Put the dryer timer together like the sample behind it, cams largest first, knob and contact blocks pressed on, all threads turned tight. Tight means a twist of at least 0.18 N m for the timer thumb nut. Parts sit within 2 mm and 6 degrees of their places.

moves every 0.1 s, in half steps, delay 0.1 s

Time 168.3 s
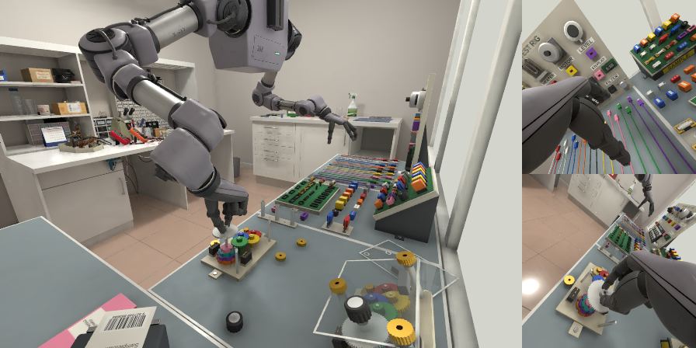C518 R476571369503600504553495584002t516535624i521558626m505545563r488543556l472540551e416479390 L592550529520597487418524552096t515512623i526395624m505394625r484394622l460398603e498499595

R500500500
hold
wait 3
Rt501510497
R502502502500500502500
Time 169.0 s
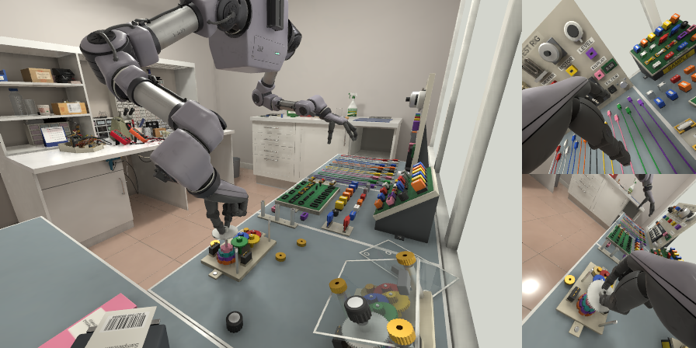C518 R476571369503600504553495584002t516535624i521558626m505545563r488543556l472540551e416479390 L592550529520597487418524552096t515512623i526395624m505394625r484394622l460398603e498499595

R502506502
R502508502
R500508500
R500510500
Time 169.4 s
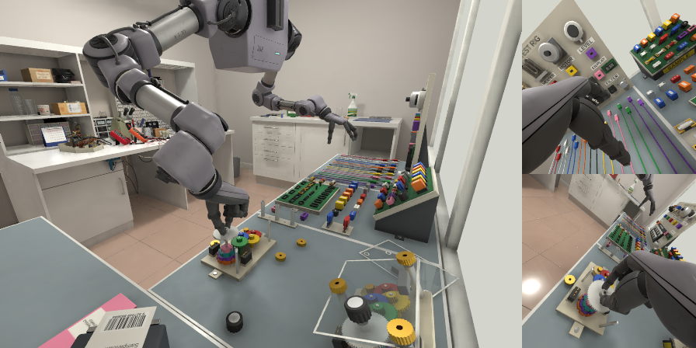C518 R477572370502600504553495585002t515535624i521558626m505545563r488543556l472540551e417481391 L592550529520597487418524552096t515512623i526395624m505394625r484394622l460398603e498499595

R500510500
hold
hold
R500514500
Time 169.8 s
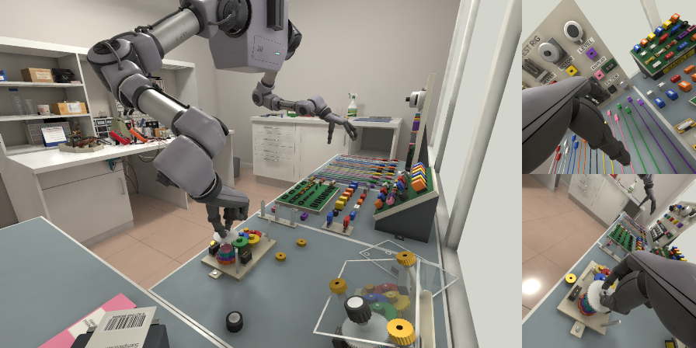C518 R477573369502600504553495584002t515535624i521558626m505545563r488543556l472540551e418483392 L592550529520597487418524552096t515512623i526395624m505394625r484394622l460398603e498499595

R500530502
R500534502
R500528500t502508498i499492497
R500518500t501503499i500498499
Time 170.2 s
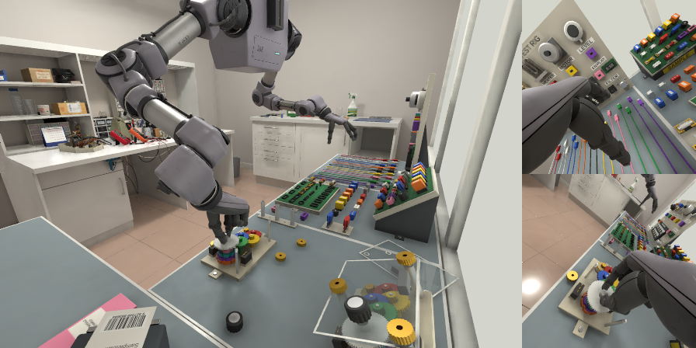C518 R477579370502600504553495584002t515535624i521558626m505545563r488543556l472540551e421490396 L592550529520597487418524552096t515512623i526395624m505394625r484394622l460398603e498499595

Rt500500499i500501500
Rt500499500i500501500
Ri500501500
Rt500499500i500501500
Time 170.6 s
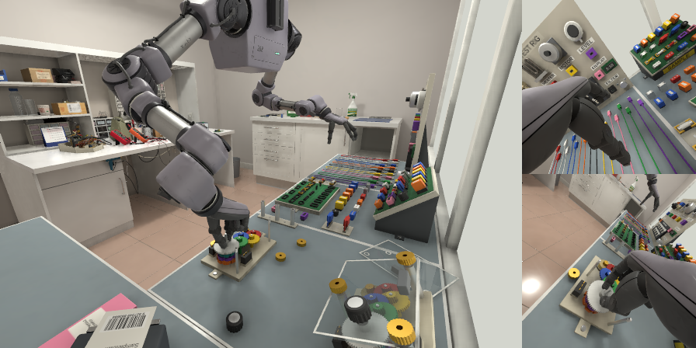C518 R477580370502600504553495584005t515533624i522560626m505545563r488543556l472540551e421491396 L592550529520597487418524552096t515512623i526395624m505394625r484394622l460398603e498499595

Rt500497500i500503500
Rt500495500i500505500m500499503r500499503l500499502
Rm500498507r500498506l500499504
Rt500498500m500498507r500497507l500499504
